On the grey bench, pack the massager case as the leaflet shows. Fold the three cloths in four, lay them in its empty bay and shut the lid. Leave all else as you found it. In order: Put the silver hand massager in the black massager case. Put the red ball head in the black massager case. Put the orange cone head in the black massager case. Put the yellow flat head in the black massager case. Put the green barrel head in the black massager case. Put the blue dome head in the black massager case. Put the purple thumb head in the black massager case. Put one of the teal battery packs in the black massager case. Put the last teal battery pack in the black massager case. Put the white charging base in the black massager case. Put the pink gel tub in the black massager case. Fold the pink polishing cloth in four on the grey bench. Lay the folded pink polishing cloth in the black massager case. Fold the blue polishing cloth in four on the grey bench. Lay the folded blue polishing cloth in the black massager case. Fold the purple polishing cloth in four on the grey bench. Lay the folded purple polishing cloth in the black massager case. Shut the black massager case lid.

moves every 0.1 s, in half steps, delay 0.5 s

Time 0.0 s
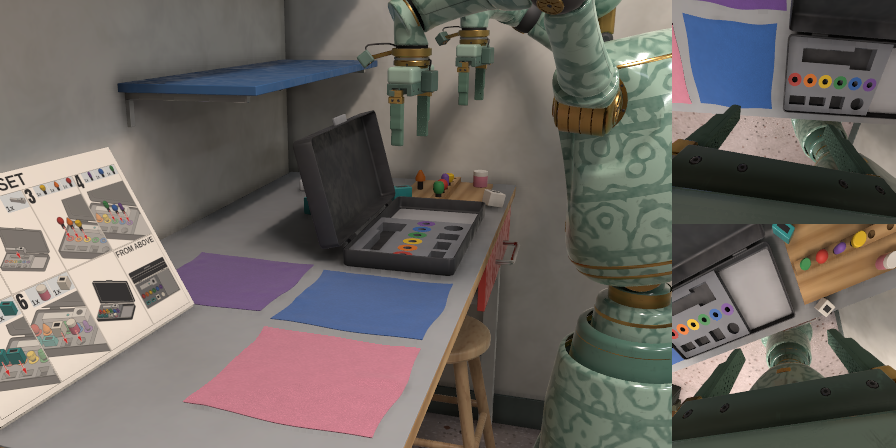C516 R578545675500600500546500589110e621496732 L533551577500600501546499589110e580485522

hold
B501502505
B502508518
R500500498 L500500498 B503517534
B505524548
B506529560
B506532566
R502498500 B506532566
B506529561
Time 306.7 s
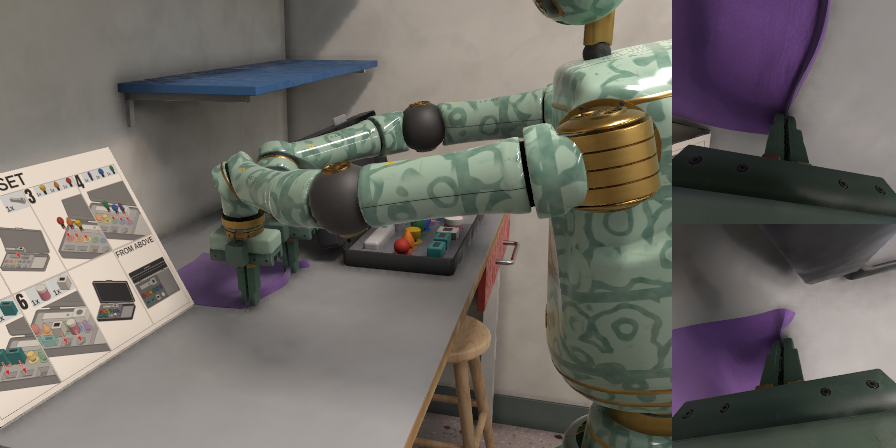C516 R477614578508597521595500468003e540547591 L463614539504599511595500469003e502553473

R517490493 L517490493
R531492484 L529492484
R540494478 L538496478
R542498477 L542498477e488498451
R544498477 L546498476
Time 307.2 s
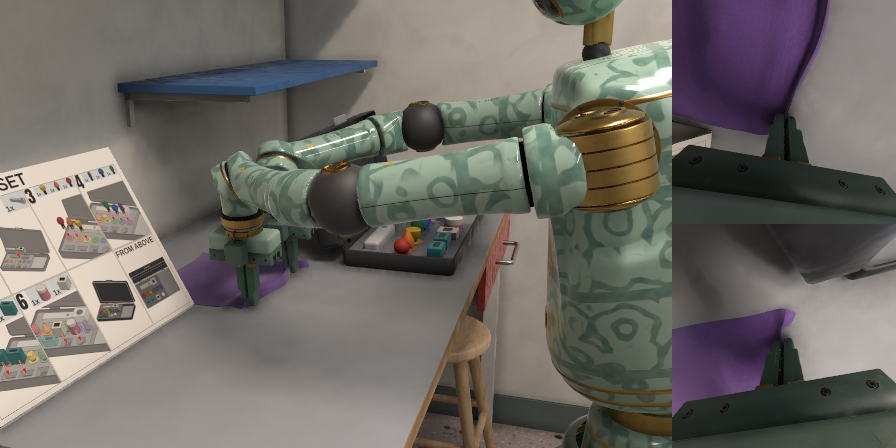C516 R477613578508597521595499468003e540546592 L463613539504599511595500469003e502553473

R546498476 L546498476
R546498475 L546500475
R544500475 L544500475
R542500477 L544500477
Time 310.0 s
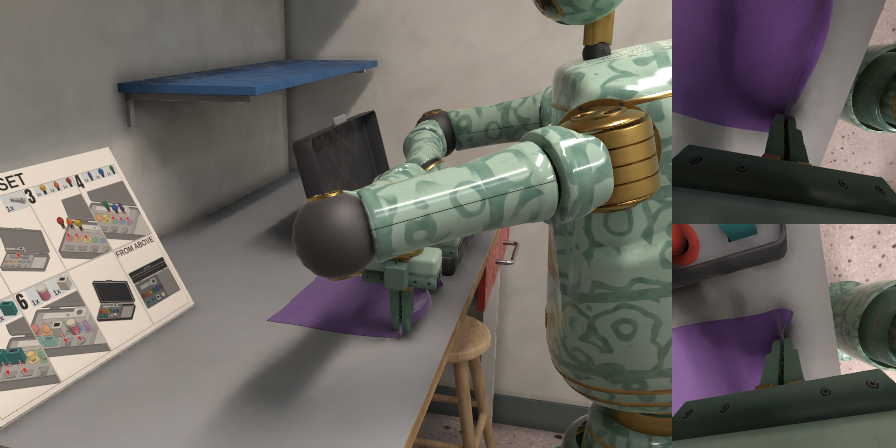C516 R539612547507597522595500468003e549553606 L525612508503599512595501469003e499552433

hold
R502498498
hold
hold
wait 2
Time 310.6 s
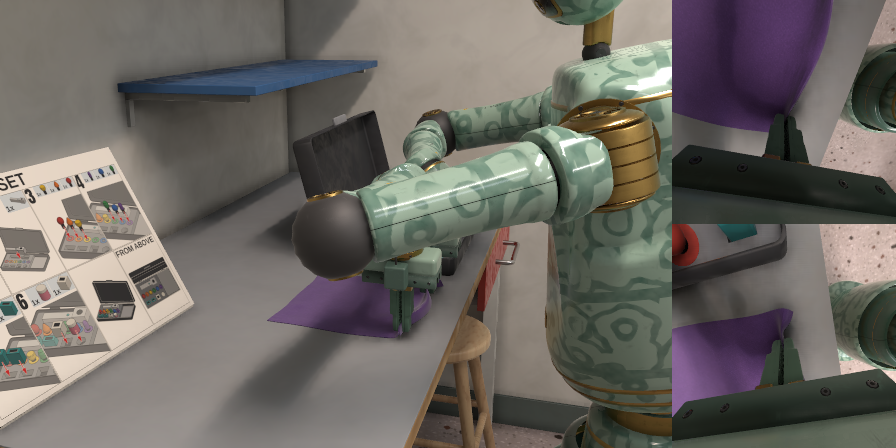C516 R539612547507597522595500468003e549553606 L525612508503599512595500469003e499552433

R496486501 L496486501
R491472504 L493472504
R487466505 L489466504
R485468505 L485468507
R481470508 L479470508
R477472509 L477470509
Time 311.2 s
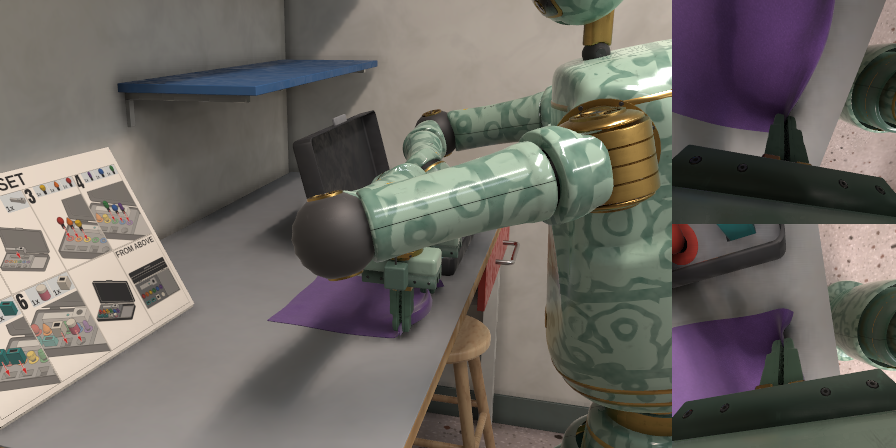C516 R539612547507597522595500468003e549552606 L524612508504599512595500469003e499552433

R475474509 L475472509
R472474512 L473476509
R468478513 L470478512
R466482513 L468482513
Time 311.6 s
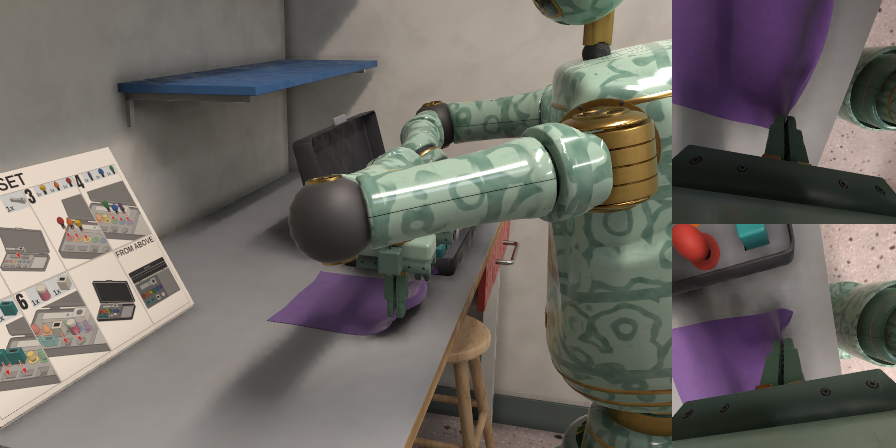C516 R536605548507597522595500469003e548546607 L521605509503599512595500469003e498546433

R466484513e500492502 L466484513
R464486513 L464488513
R464492513 L464492513
R462496514 L462494514
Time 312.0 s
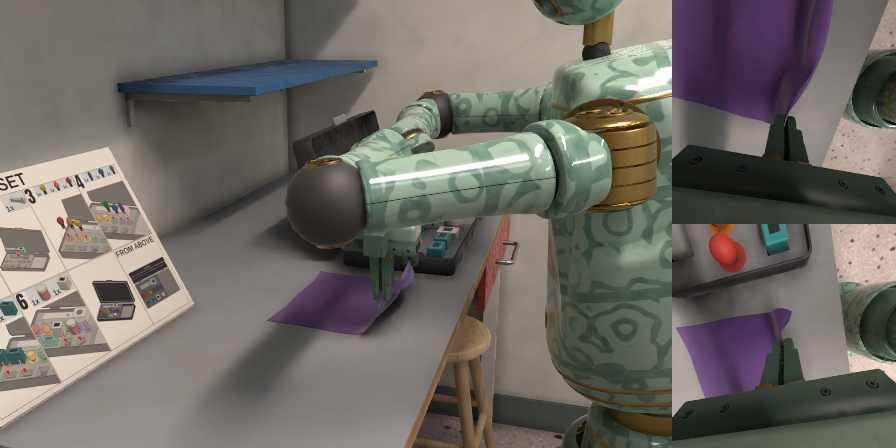C516 R530599551507597522595500469003e548542608 L515599511503599512595500469003e498543434

R462498516 L462498514
R462500516 L464502513500500500500
R464504513 L464506513
R464508513 L464508513
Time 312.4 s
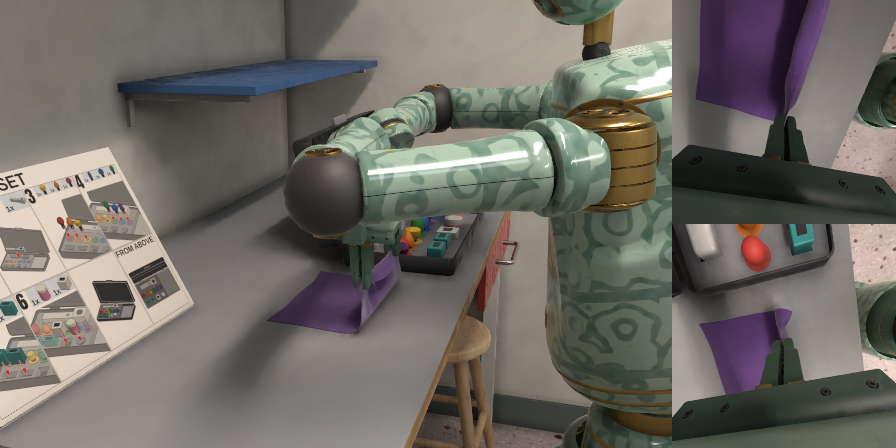C516 R522596554508597521595500468003e548539607 L508596514504599512595500469003e497541436

R466512513 L465512511
R468516513 L467514511
R470518512 L470518512
R470520512 L472522512
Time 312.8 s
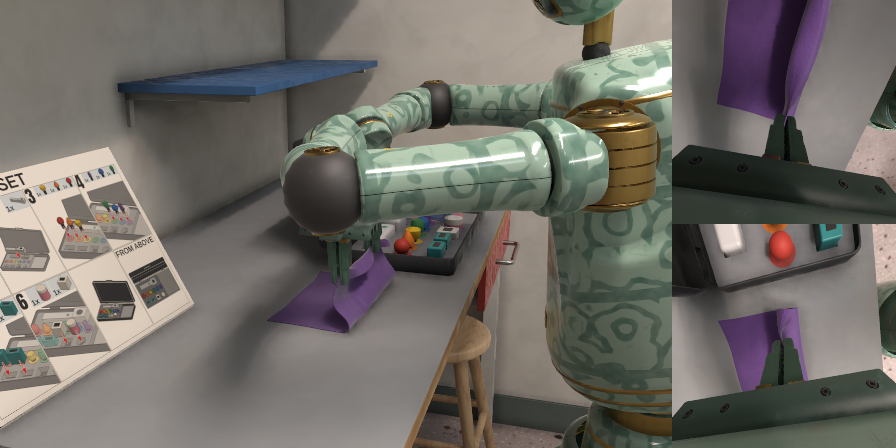C516 R513596557508597521595499469003e547538606 L499596518504599512595500469003e497542439

R473524509 L475524509
R477526509 L477524509
R481528508 L481526506
R483528507 L483528505
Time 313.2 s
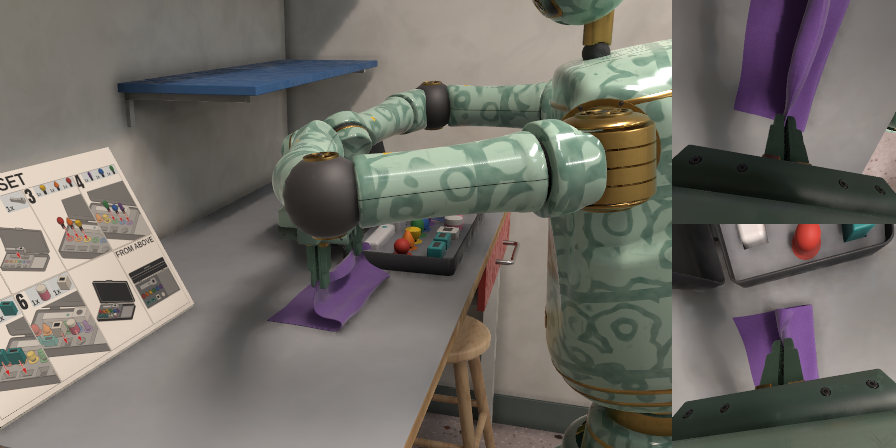C516 R505600560508597522595499468003e546539604 L492599520504599512595500469003e497545442

R487528505 L487530505
R491528504 L491528504
R494518501 L496518501
hold
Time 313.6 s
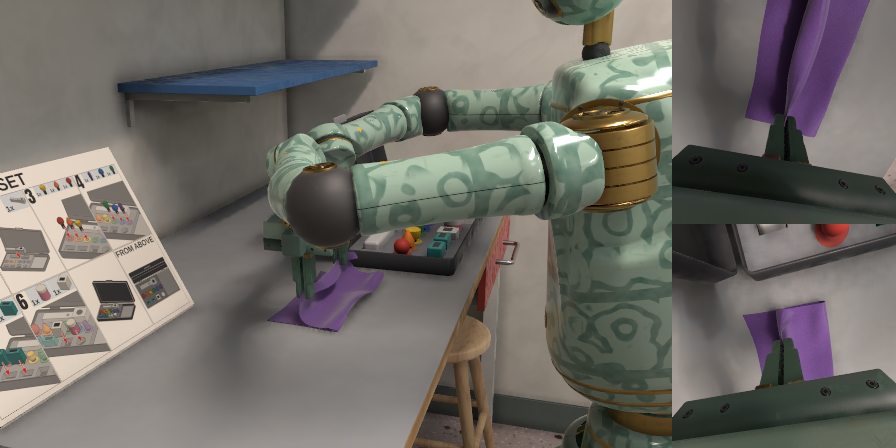C516 R500605562508597521595499468003e545542602 L486605523504599512595500469003e497549445

hold
hold
R496498503500500502513 L495498503498500500512
R491496504500500500528 L489496504498500500528
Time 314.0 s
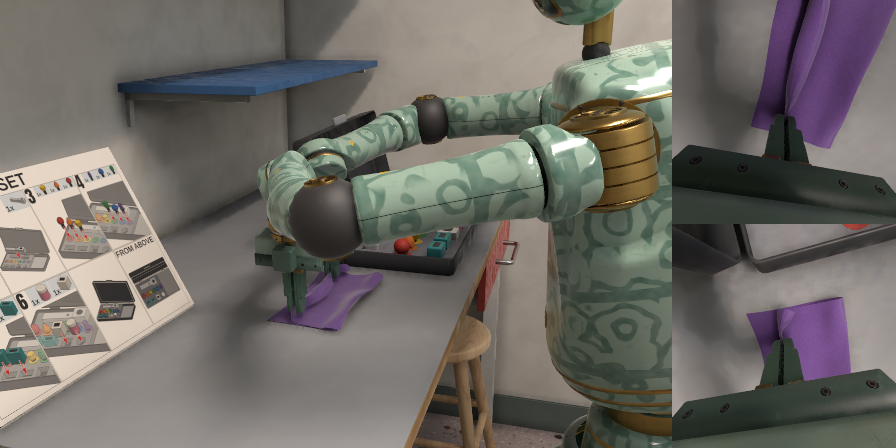C516 R497612563508597521595499468003e544546601 L483612524504599512595500469003e498552447

R487496505500500500500 L487496505500500500500
R485496505500500500513 L485496505500500500513
R483496505 L483496505
R481496506 L481496506
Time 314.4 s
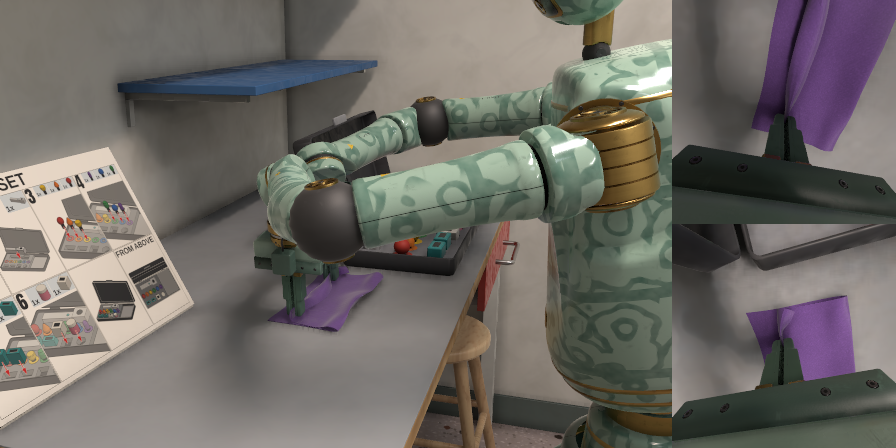C516 R496612563507597521595500468003e544546601 L483612524504599512595500469004e498552447

R481496506 L481496506
R479494508e496504491 L479492506
R479486508 L481484506
R485480505500500500503 L483478505500500502503
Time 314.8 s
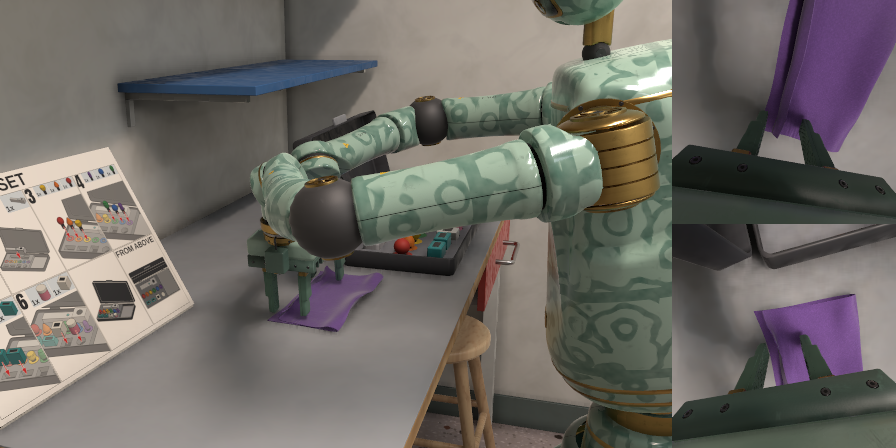C516 R493611564507597521595500469044e543545599 L479611525504599511595500469044e498552450

R492482502 L491484504
R498492500
hold
hold
